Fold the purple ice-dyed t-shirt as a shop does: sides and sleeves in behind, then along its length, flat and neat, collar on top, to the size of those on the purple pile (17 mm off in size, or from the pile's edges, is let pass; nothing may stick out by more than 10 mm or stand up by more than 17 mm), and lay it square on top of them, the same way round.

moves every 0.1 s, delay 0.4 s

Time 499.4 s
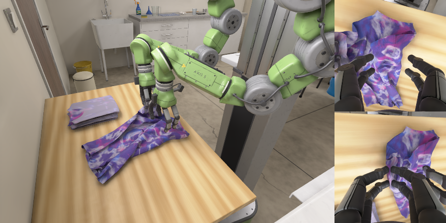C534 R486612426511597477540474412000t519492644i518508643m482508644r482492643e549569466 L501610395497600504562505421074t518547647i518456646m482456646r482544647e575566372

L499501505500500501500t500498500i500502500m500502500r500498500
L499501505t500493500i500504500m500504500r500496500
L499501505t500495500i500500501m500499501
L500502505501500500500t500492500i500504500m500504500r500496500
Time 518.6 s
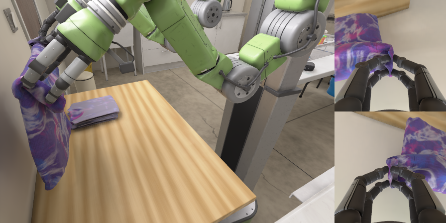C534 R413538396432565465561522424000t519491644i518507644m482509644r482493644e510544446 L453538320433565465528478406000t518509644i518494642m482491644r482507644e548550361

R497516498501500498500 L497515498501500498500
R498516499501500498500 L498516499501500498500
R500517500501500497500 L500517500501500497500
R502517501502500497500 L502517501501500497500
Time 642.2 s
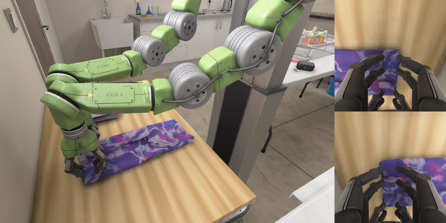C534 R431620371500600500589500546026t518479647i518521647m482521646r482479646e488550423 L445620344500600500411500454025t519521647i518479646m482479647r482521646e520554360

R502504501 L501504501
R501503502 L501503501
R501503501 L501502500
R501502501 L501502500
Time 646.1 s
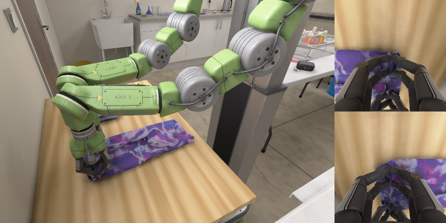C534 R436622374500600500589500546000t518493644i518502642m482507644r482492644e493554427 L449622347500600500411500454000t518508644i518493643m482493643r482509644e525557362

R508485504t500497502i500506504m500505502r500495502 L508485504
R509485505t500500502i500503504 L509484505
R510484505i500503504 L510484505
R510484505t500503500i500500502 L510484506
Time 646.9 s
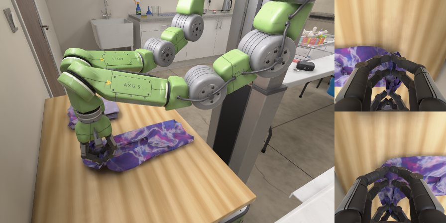C534 R442610377500600500589500546000t518492647i518506646m482511646r482488646e497553430 L455610350500600500411500454000t518508644i518493643m482493643r482509644e530556363

Rt500506497i500492496m500495498r500505498
R500500500i500492496r500506499
Rm500494499
Rt500505497i500493497m500497500
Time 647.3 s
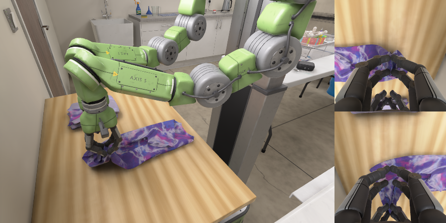C534 R446604379500600500589500546000t518494648i518506648m482512646r482487646e500553433 L459604352500600500411500454000t518508644i518493643m482493643r482509644e534555364

Ri500494497
Rt500505498
R500499500t500504498 L500500500
R498500500i500494497 L499501499
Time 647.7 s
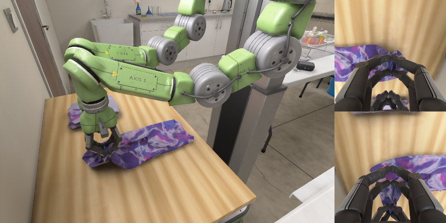C534 R445605379500600500589500546000t518494647i518506647m482507645r482492645e500552432 L459604352500600500411500454000t518508644i518493643m482493643r482509644e534555364

R497500500t500503498i500495498 L497503499
R496500500t500500498i500499498m500501500r500499500 L496504498
R496500499t500496499i500505499m500503501r500498501 L496504498
R496500499t500494499i500507500r500497501 L497505498
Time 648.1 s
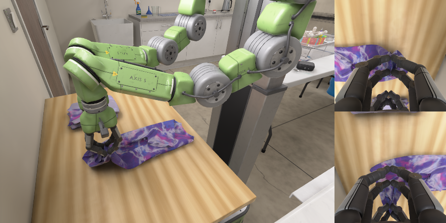C534 R445604379500600500589500546000t518494647i518506647m482507645r482492645e500552432 L459604352500600500411500454000t518508644i518493643m482493643r482509644e534555364

R495500499t500494500i500507500m500504501r500496501 L496505498
R495500499m500503501 L496506498
R495501499i500503500m500504500r500497500 L496506498
R494501499m500502500r500498500 L496507498
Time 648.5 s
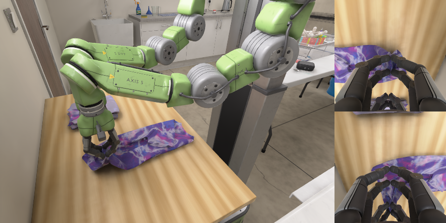C534 R443605378500600500589500546000t518491646i518508646m482508645r482491646e499552432 L457606351500600500411501454000t518508644i518493643m482493643r482509644e532555364

R494502499t500498500i500502500m500503500r500497500 L495507497
R494502499 L495507497
R494501499i500502500m500503500r500497500 L495507498
R495502499 L497508498
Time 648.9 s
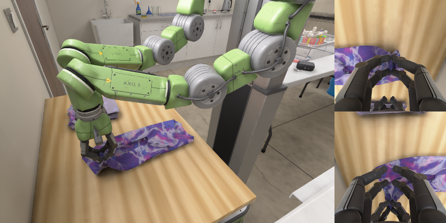C534 R441605377500600500589500546011t518486646i518514646m482512646r482488646e497551430 L455609350500600500411501454000t518508644i518493643m482493643r482509644e530556363

R495502499t500498500i500502500m500503500r500497500 L496507498
R495503499 L496508498
R495503499t500497500i500503500m500503500r500497500 L496508498
R495503498 L497509499
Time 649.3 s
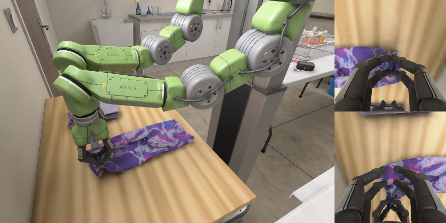C534 R438606377500600500589500546015t518485646i518515646m482515646r482485646e495551429 L452613348500600500411501454000t518508644i518493643m482493643r482509644e528556363

R496503498t500497500i500503500m500503500r500497500 L497507498
R496503499r500498500 L498507498
R497504499t500498500i500503500m500503500r500498500 L498507499
R497504499 L498508499
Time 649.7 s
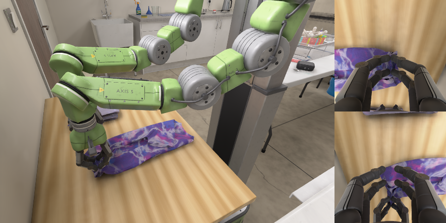C534 R435608376500600500589500546019t518482646i518518646m482518646r482482646e493550428 L450616347501600500411501454000t518508644i518493643m482493643r482509644e526556362

R497503499t500498500i500502500m500502500r500498500 L498507499
R497503499 L499507499
R498503499t500498500i500502500m500502500r500497500 L499506499
R498503500r500498500 L499505499
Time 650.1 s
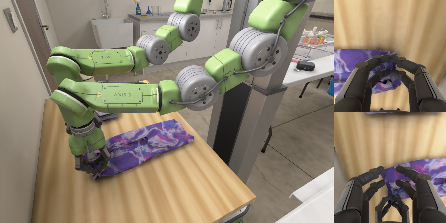C534 R434610375500600500589500546025t518480646i518520646m482520646r482480647e491550427 L449620346500600500411501454000t518508644i518493643m482493643r482509644e525556362

R498503500t500498500i500502500m500502500r500498500 L500505500
R499503500 L500504500
R499502499 L500503500
R500500500
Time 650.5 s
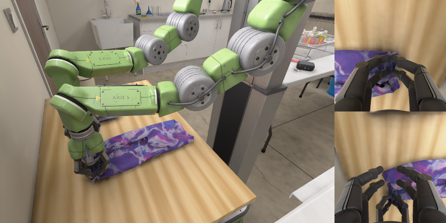C534 R432611374500600500589500546029t518478646i518522646m482522646r482477647e490550426 L448623346500600500411500454000t518508644i518493643m482493643r482509644e524556361

L501501501
hold
hold
hold
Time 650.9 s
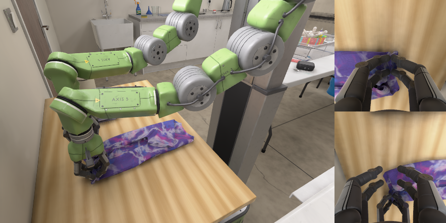C534 R431613374500600500589500546032t518476646i518524646m482524646r482476647e489550425 L447625346500600500411500454000t518508644i518493643m482493643r482509644e523556361

R502500499499499500500
R504502498497498499500r500501500
R506503497496497498500t500503500i500494499m500495499r500506499
R507503497496497497500t500501500i500499500m500499500r500501500
R507504497495496497500t500504499i500494498m500494498r500506498
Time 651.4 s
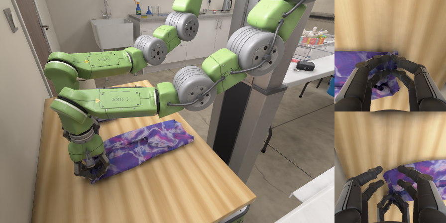C534 R431613374500600500589500546032t518476646i518524646m482524646r482476647e489550426 L448625346500600500411500454000t518508644i518493643m482493643r482509644e523556361

R507505497494496496500t500500501i500501500m500500501r500499500
R507506497494496496500i500501501m500501501
R506506496494496496500t500499501i500502501m500502501r500498501
R506506496494495496500
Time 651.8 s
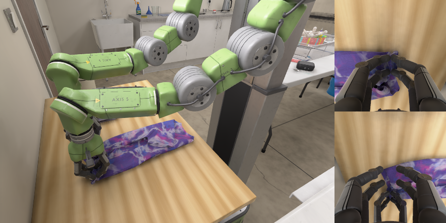C534 R433614373504600495587500549027t518478646i518521646m482522646r482479646e490551426 L448625346500600500411500454000t518508644i518493643m482493643r482509644e523556361

R505506497494495496500t500501500m500499500
R505507497494495496500i500499500r500501500
R505507497494496496500i500499500r500501500
R504507498494496496500t500505499i500494499m500494499r500506499
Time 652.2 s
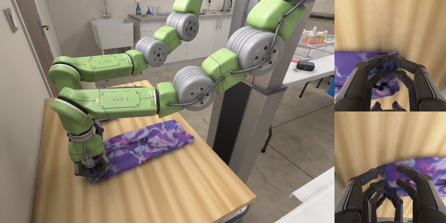C534 R436617371510599487584499555028t518478647i518522646m482522647r482479646e490553428 L448625346500600500411500454000t518508644i518493643m482493643r482509644e523556361

R503508498494496497500t500502500i500499500m500499500r500501500
R502507498494496497500t500501500
R503507499495497497500e495506501 Le498498500
R501506499496497497500m500501500
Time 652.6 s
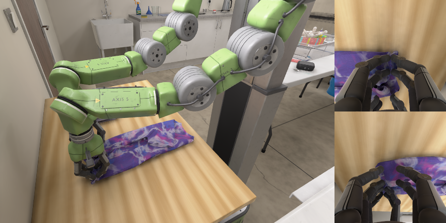C534 R438620369517596480580499560026t518479647i518521646m482521647r482479646e489553429 L448625346500600500411500454000t518508644i518493643m482493643r482509644e523556361

R502505500497498498500
R500501501
R500500502500502501500
R499499503501503501500
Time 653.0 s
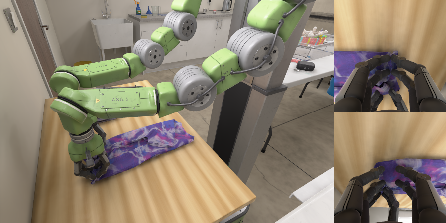C534 R439623368523594474576500565023t518481647i518519646m482519646r482481646e487555430 L448625346500600500411500454000t518508644i518493643m482493643r482509644e523556361

R499500503501504501500
R498500504501504501500
R498500504502505501500
R497499504502505502500
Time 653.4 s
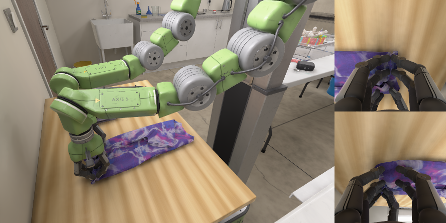C534 R438624368523593472577500564023t518481647i518520646m482520646r482480646e487557430 L447625346500600500411500454000t518508644i518493643m482493643r482509644e523556361

R497499504502505502500
R497499504502505501500
R498500504502505501500
R498500504501505501500
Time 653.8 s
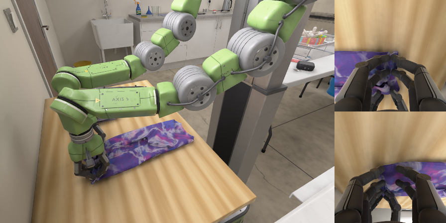C534 R437624370520594473581500559023t518481647i518520646m482520646r482480646e487557431 L448625346500600500411500454000t518508644i518493643m482493643r482509644e523556361

R498500504501505501500
R497499504502505501500
R498499504502504501500
R499499503502503501500
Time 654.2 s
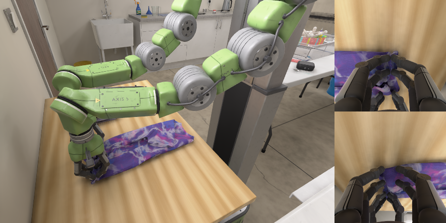C534 R436624371517595474585500553023t518481647i518520646m482520646r482480646e488558432 L448625346500600500411500454000t518508644i518493643m482493643r482509644e523556361

R499499503501503501500
R500498501
R500496501t500498500i500501500m500501500r500499500
R501493500502500501500
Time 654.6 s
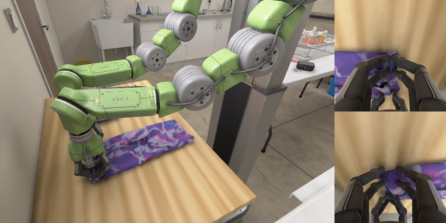C534 R434624373514596475588500548023t518481647i518520646m482520646r482480646e489559432 L448625346500600500411500454000t518508644i518493643m482493643r482509644e523556361

R501491500504500502500t500497500i500503500m500503500r500497500
R502489499505500503500
R501489499506500503500t500498500i500503500m500503500r500497500
R501490499507500503500t500497500i500503500m500503500r500497500
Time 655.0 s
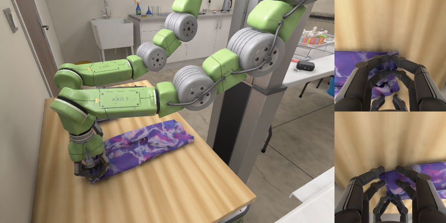C534 R434623373512596476589500546024t518480647i518520646m482520646r482480646e489559433 L448625346500600500411500454000t518508644i518493643m482493643r482509644e523556361

R501491499507500503500
R501494499506500503500t500496500i500504500m500504500r500496500
R502496499504500502500
hold
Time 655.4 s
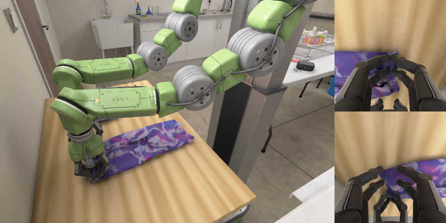C534 R434620373509598483589500546030t518477647i518523646m482523646r482477646e490558431 L448625346500600500411500454000t518508644i518493643m482493643r482509644e523556361

R501499501501500501500
hold
hold
R502499499499499499500t500501500i500499500m500499500r500501500 L501498500
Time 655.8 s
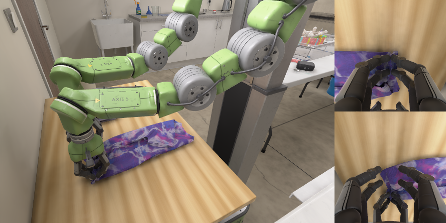C534 R434617373505599490589500546038t518473647i518527646m482526647r482473646e490556429 L448625346500600500411500454000t518508644i518493643m482493643r482509644e523556361

R504500498498497498500t500502500i500498500m500498500r500502500 L501497500
R505501498497496498500t500505499i500495499m500495499r500505499 L501496500
R505501498497496498500t500502500i500498500m500498500r500502500 L501496500
R505501498496496498500t500504499i500496499m500495499r500504499 L502495501
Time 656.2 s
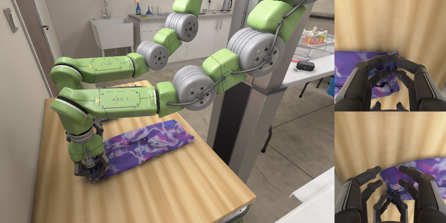C534 R434617373504599491589500546039t518473647i518527646m482527647r482473646e491556428 L448625346500600500411500454000t518508644i518493643m482493643r482509644e523556361

R505502497496495498500t500501501i500499501m500499501r500501501 L502494501
R506503497496495497500t500503499i500496499m500496499r500504499 L501494501
R505503497496495497500t500500501i500500501m500500501r500500501 L501494500
R504504498495494497500i500499500r500501500 L501495500
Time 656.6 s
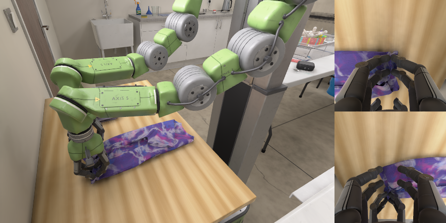C534 R436618372508599487586500551032t518476646i518524646m482524646r482476646e491556429 L448624346500600500411500454000t518508644i518493643m482493643r482509644e523556361

R504505498495494497500t500501501i500499501m500500501r500501501 L501495500
R504506498496495497500t500504499i500495499m500495499r500505499 L502496500
R503506498496495498500t500502499i500498500m500498499r500502500 L502497501
R502505498496495498500m500499500 L501498501
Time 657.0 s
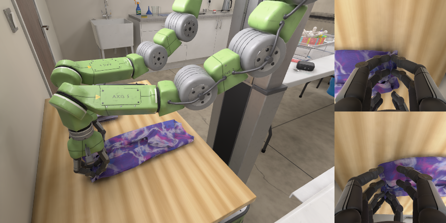C534 R437619370513597482582499557028t518478647i518522646m482522646r482478646e490557429 L448621346500600500411500454000t518508644i518493643m482493643r482509644e524555361

R503505499496496498500t500501500m500500501
R502505499497496498500t500501500 L501499500
R502505500498497498500
R500502501499499499500
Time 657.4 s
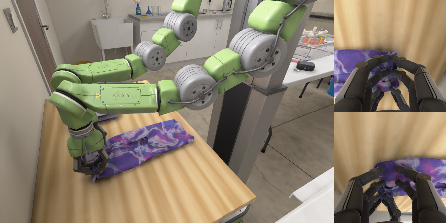C534 R439622369519596478577500563023t518480646i518519646m482519646r482481646e489557430 L448620346500600500411500454000t518508644i518493643m482493643r482509644e524555361

R500500502500502501500t500499500
R499500503501503501500
R499500503501504501500
R498499503501504501500
